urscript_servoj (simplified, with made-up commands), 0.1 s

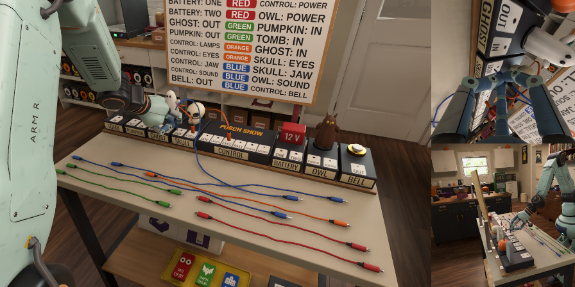R joints -26 23 110 -96 31 125, 567 155 95, 71 -18 -69, 66 -19 73, 2, tips 0 -7 142, 11 1 143, -10 1 143. Torso joints 200. Base. Camera -41 -224 491, 77 30 -56, 36 -93 0
servoj([-0.4501, 0.4022, 1.9278, -1.6817, 0.5460, 2.1804])
rq_move(251)
set_thumb([0.000, -0.007, 0.142])
set_index([0.011, 0.001, 0.143])
set_middle([-0.010, 0.001, 0.143])
set_torso([0.200])
set_base([0.000, 0.000, 0.0000])

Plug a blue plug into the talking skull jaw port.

servoj([-0.4486, 0.4067, 1.9232, -1.6827, 0.5449, 2.1805])
rq_move(255)
set_thumb([0.000, 0.001, 0.137])
set_index([-0.008, -0.005, 0.132])
set_middle([0.009, -0.004, 0.132])
